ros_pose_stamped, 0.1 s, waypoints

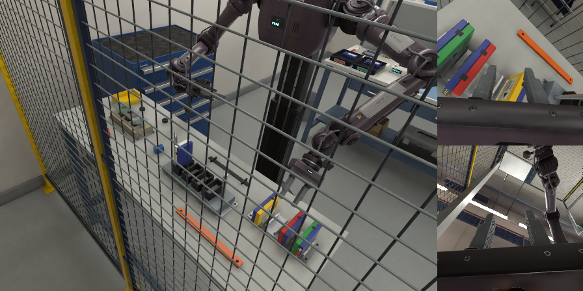R 471 -33 1150, 12 97 19, -85 20 -49, 44. L 564 345 978, 76 -2 -65, 34 -83 43, 40. Base. Camera 1207 508 1651, -64 -45 -62, -63 77 9
right_pose: {position: {x: 0.4712, y: -0.0333, z: 1.1503}, orientation: {x: -0.529, y: 0.352, z: 0.343, w: 0.691}}
right_gripper: {position: 0.0437}
left_pose: {position: {x: 0.5636, y: 0.3449, z: 0.9779}, orientation: {x: 0.871, y: 0.257, z: 0.397, w: 0.130}}
left_gripper: {position: 0.0398}
base: {forward: 0.0000, left: 0.0000, turn_left: 0.000}

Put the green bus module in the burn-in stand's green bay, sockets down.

right_pose: {position: {x: 0.4724, y: -0.0264, z: 1.1394}, orientation: {x: -0.468, y: 0.400, z: 0.424, w: 0.664}}
left_pose: {position: {x: 0.5628, y: 0.3821, z: 0.9716}, orientation: {x: 0.895, y: 0.151, z: 0.411, w: 0.090}}
base: {forward: 0.0001, left: -0.0001, turn_left: 0.000}
